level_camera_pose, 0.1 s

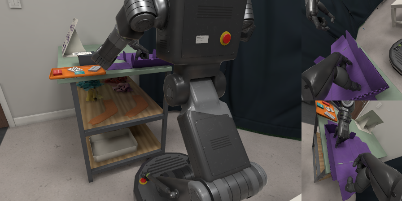R 162 210 1230, -1 100 2, -94 -1 35, 21, tips 16 21 106, 17 71 107, 6 44 74, -10 40 66, -21 39 59. L -46 311 1170, 0 100 1, -94 1 -35, 51, tips 15 0 126, 15 -86 128, 6 -45 63, -11 -42 56, -22 -42 51. Base. Camera 1148, 1 44 90, 100 -2 0
R541552557499600502406499535021t500500500i500500500m500500500r500500500l500500500 L489578543500600501406501465051t500500500i500500500m500500500r500500500l500500500 B500500500

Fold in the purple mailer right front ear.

R545560546504600498411504545019t500502500 L488582542500600500407500464036t501489501i501503500l501500500
